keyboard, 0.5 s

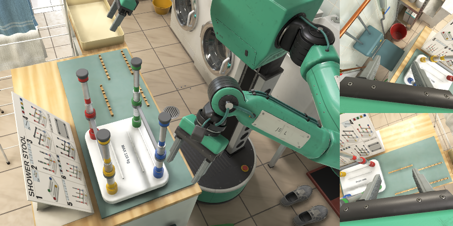R -152 633 908, -48 87 -13, -25 1 97, 70. L 88 636 340, -34 87 -37, -74 0 67, 70. Base. Camera 1906, 7 78 62, 100 -8 0

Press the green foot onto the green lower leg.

R> a3 f2 w7 L> d7 r1 s5
